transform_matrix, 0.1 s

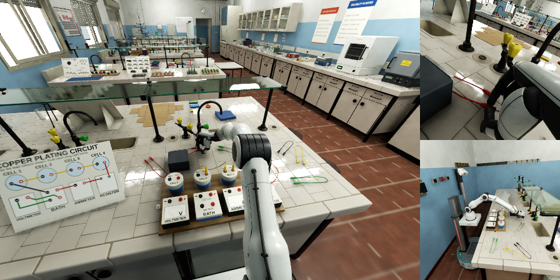R 843 61 923, 2 37 -93, 93 33 16, 0, tips 25 53 155, 26 78 157, 9 64 89, -14 60 80, -31 59 73. Base. Camera 29 140 1599, 80 -15 -59, -18 -98 0
matrix: -0.368 0.930 0.023 0.843 0.867 0.334 0.369 0.061 0.335 0.155 -0.929 0.923; gripper: 0.000; thumb: 0.025 0.053 0.155; index: 0.026 0.078 0.157; middle: 0.009 0.064 0.089; ring: -0.014 0.060 0.080; little: -0.031 0.059 0.073
base: 0.000 0.000 0.000

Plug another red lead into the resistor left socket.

matrix: -0.510 0.859 -0.051 0.825 0.790 0.490 0.368 0.035 0.341 0.147 -0.929 0.937; thumb: 0.026 0.060 0.152; index: 0.027 0.072 0.154; ring: -0.014 0.061 0.079; little: -0.030 0.059 0.073
